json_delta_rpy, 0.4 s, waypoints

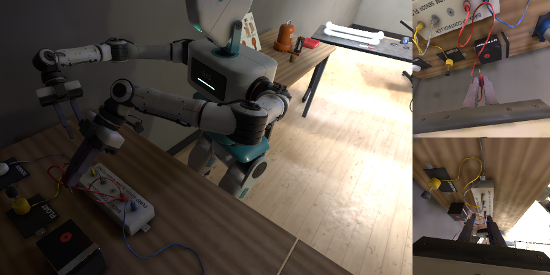R 598 -106 207, -1 70 -71, -100 -1 1, 32. L 679 129 252, 70 5 -71, -6 100 1, 15. Base. Camera 701 661 762, -51 -58 -63, -79 61 7

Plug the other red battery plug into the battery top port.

{"right": {"position": {"x": 0.1, "y": 0.1, "z": 0.0}}, "left": {"position": {"x": -12.7, "y": -11.3, "z": 14.3}, "rotation": {"roll": 0.0, "pitch": 0.2, "yaw": 0.0}, "grip": 0.00}}
